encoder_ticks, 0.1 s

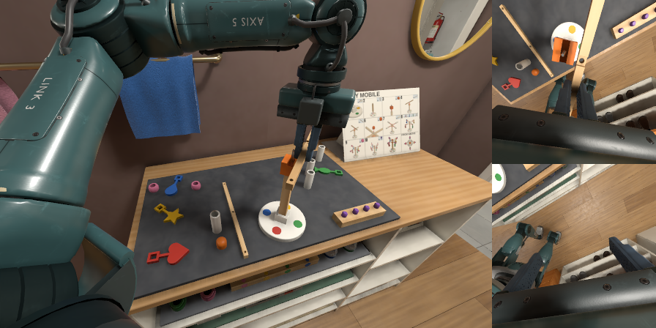R joints 149 54 -120 100 -56 100 11, 399 -287 1200, 7 4 -100, 50 -86 0, 110. L joints 125 26 -103 94 -59 92 66, 435 88 1130, 1 0 -100, 3 -100 0, 11. Torso joints 382. Base. Head 28 36. Camera 107 42 1326, 72 38 -58, 47 -88 0
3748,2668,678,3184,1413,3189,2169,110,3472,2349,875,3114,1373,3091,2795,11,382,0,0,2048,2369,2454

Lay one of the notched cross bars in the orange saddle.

3748,2667,678,3184,1414,3189,2170,110,3472,2366,872,3127,1370,3091,2796,0,382,0,0,2048,2367,2453
